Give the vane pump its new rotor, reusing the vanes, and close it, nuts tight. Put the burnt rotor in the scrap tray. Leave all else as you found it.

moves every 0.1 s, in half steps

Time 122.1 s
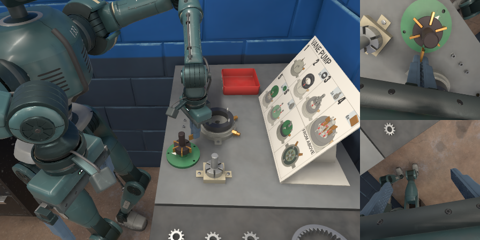C541 R453598316501600500463500407110e382528295 L503639399500600500453500588003e497551466

L523494477500450500500
L530500466500424500500e498500460
L537502456500408500500e497500450
L537506455500410500500e497508450
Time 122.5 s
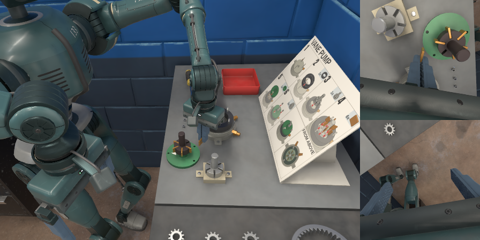C541 R453598315501600499463500407110e382527295 L510639392500600500415500552003e497551458

L532514460500420500500e497514456
L523520470500442500500e498516465
L514522480500466500500e499516473
L507514491499484498500e499508485
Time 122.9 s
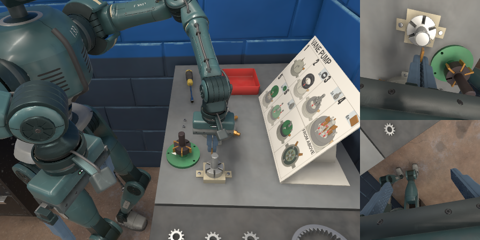C541 R453598315501600499463500407110e382527295 L515642386500600501400500509003e497555450

hold
hold
hold
hold
hold
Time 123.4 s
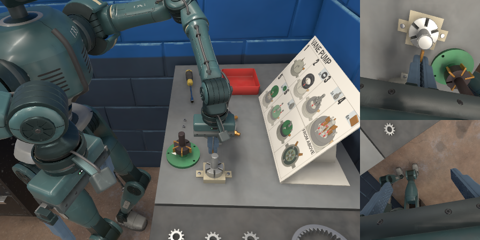C541 R453598315501600500463500407110e382528295 L515643385500600500400500507003e496555450

L501504497
L503508497
L502510495
L502510495
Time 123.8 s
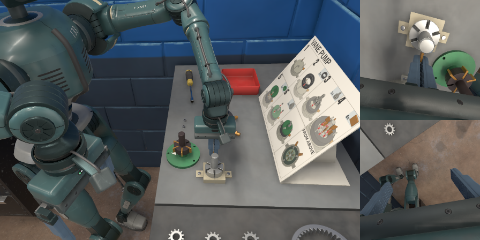C541 R453598315501600500463500407110e382528295 L516645384500600500400500507003e497556449

L501512497
L500514500
L500516500
L499514498
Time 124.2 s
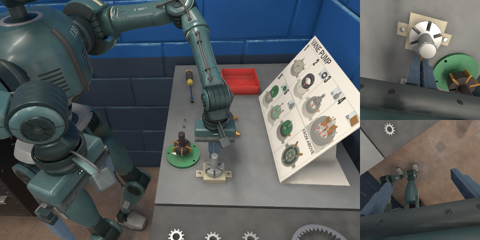C541 R453598316501600500463500407110e382528295 L516648384500600500400500507003e497558448

L499512498
L499512498
L499512498
L501510496
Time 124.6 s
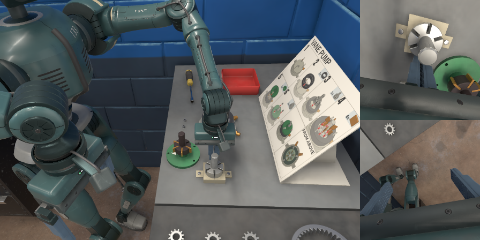C541 R453598315501600500463500407110e382528295 L516650384501600500400501507003e497560447

hold
hold
hold
L500502500498500501513
hold
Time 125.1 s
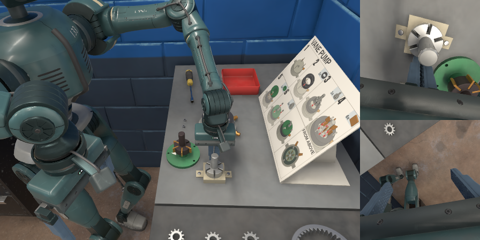C541 R453598316501600500463500407110e382528295 L516651384500600500400500507008e497560447

hold
hold
L499488504500506500500
L497468514500520500500
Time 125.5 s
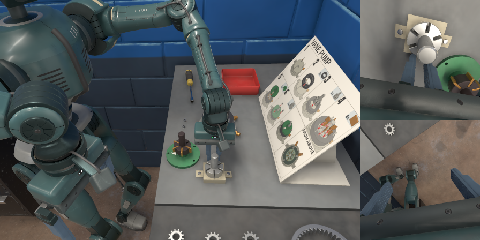C541 R453598315501600500463500407110e382528295 L516649384500600500401500511016e497560448

L491446516500540500500
L484426510500562500500e496456525
L481432505502584499500e494462519
L476458505502600499500e499484520
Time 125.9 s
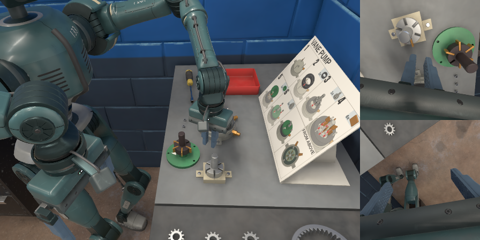C541 R453598315501600500463500407110e382528295 L512635386500600500420500560016e497552453

L474486505500610500500e504502516
L474496505500612500500e504506516
L474500505500612500500e504510511
L474502505500612500500e504510511
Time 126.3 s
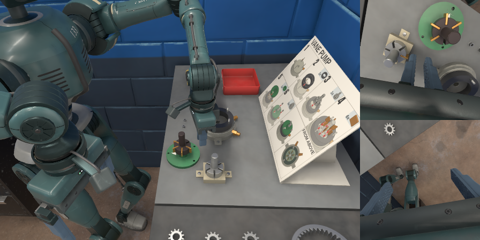C541 R453598315501600500463500407110e382528295 L506634387500600500494500600016e497553457

L476508505500602500500e503510509
L476522505500586500500e504516505
L481532505500566500500e504520501
L483534506500544500500
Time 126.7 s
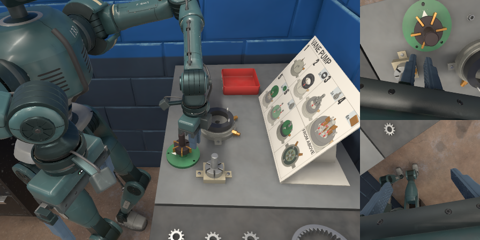C541 R453598315501600500463500407110e382527295 L502639388500600500551500586016e498556458

L489526506500524500500
L494512502
hold
L500500500
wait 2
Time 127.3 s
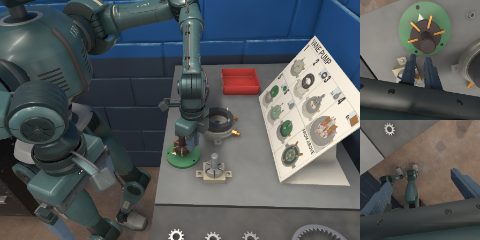C541 R453598316501600500463500407110e382527295 L500642389500600500556500583016e499558458

L500506500
L500514500500502500500
L500516500
L501516502
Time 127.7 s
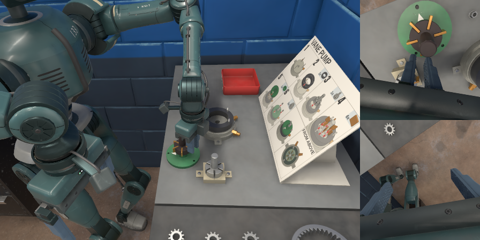C541 R453598315501600500463500407110e382527295 L501644389500600500557500582016e499559458

L497518503
L495520504
L496514501
hold
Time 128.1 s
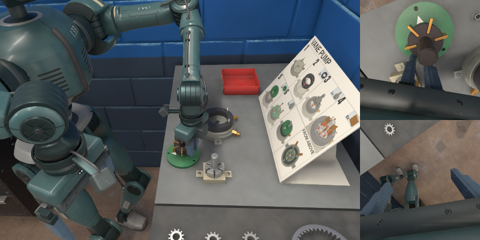C541 R453598315501600500463500407110e382527295 L500648390500600500557500582016e499561458

hold
L500500500500500500484
hold
hold
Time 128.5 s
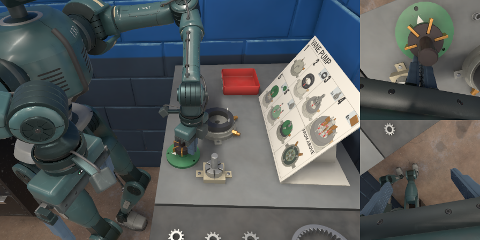C541 R453598315501600500463500407110e382527295 L500648390500600500557500582004e499561457

hold
hold
hold
L509478495
L516454490
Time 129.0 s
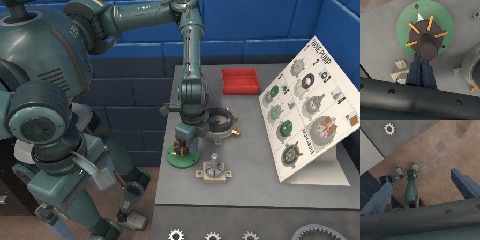C541 R453598315501600500463500407110e382527295 L501644389500600500557500582003e499561458

L516434492500492500500e494464502
L519426493500480500500e492458503
L534446488500460500500
L551474481500438500500
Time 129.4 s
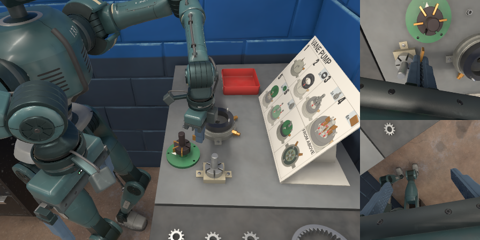C541 R453598316501600499463500407110e382527295 L507632386500600500537500593003e498554458

L566492476500418500500
L575500472500406500500e495510457
L569504475500414500500e494510453
L556510479500430500500
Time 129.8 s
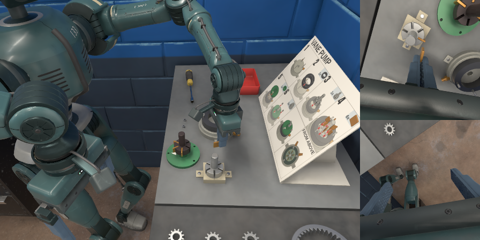C541 R453598315501600500463500407110e382528295 L522631381500600500473500596003e497556449

L536532487500454500500
L518552491499476498500
L505552496499490498500
L499538496
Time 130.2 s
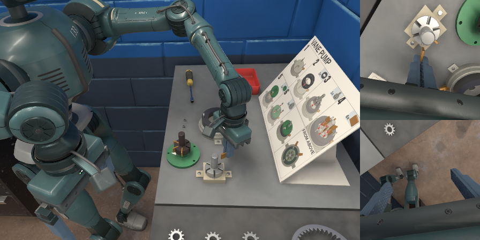C541 R453598315501600500463500407110e382528295 L526641379500600500456500590003e496563444

L497520499
L498508501500500500500
hold
hold
L495506498
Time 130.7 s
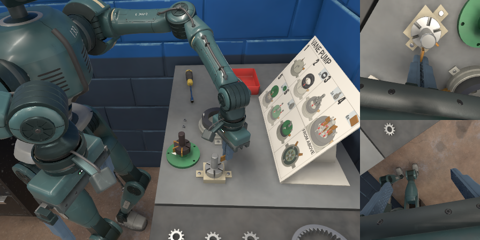C541 R453598315501600500463500407110e382528295 L526643379500600500456500590003e497564444

L490514495
L492518496
L498516501
L500514500
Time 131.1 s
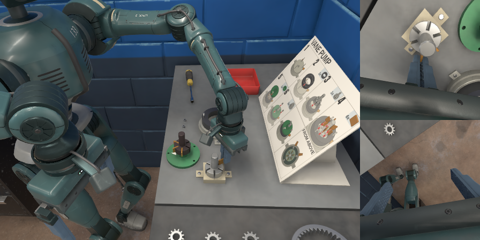C541 R453598315501600500463500407110e382528295 L524646379500600500457500590003e497566444

L500514500
L499514498
L499512498e497498492
L497510499e497498499
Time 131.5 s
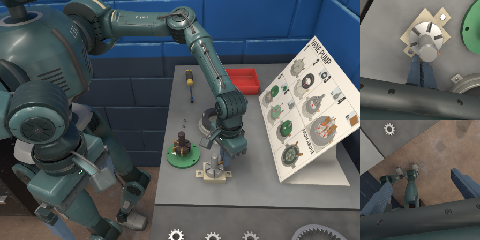C541 R453598316501600500463500407110e382528295 L524650379500600500457500590003e496567443

L496508499e500504500
Le500502500
hold
hold
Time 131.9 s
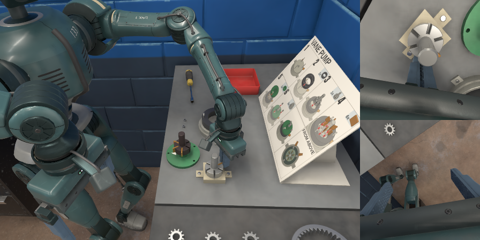C541 R453598315501600500463500407110e382528295 L524651379500600500456500590003e496567442

hold
L499500498500500500513
hold
L500500500
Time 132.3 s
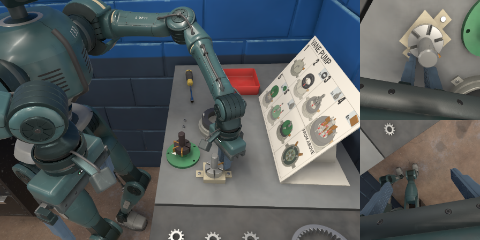C541 R453598315501600500463500407110e382528295 L524651378500600500456500590016e496567442

hold
L503496501
L508478504
L513456506500502500500
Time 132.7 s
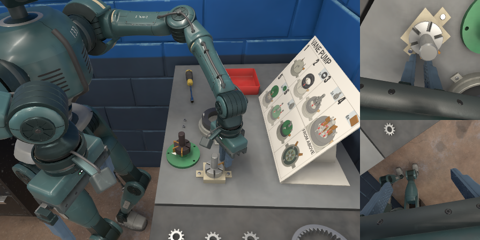C541 R453598315501600500463500407110e382528295 L525647379500600500457500590016e496566443

L503430508500514500500
L487414505500530500500
L472418504500552500500e497446522
L457438505500572500500
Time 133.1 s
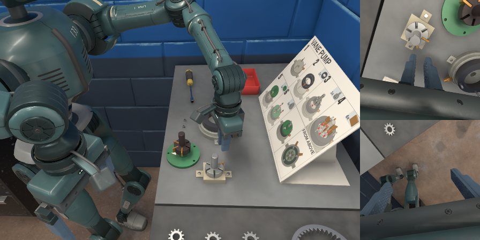C541 R453598315501600500463500407110e382528295 L521630380500600500486500599016e496557448

L447466507500592500500
L439490508500606500500e503492520
L437500508500612500500e502494518
L436500506500612500500e503500514
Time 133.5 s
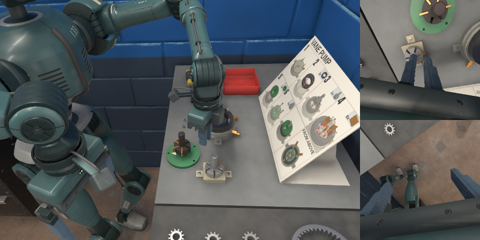C541 R453598315501600500463500407110e382528295 L507627381500600500562500579016e497553453

L436508506500610500500e503508509
L439520508500608500500e503510509
L448540509500596500500e504520501
L456558508500578500500
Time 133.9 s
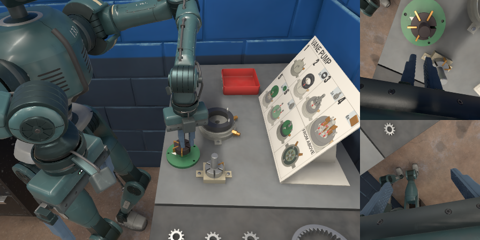C541 R453598316501600500463500407110e382528295 L495634383500600500599500514016e498556455

L469558509500554500500
L483542511500534500500
L492522507500516500500
hold
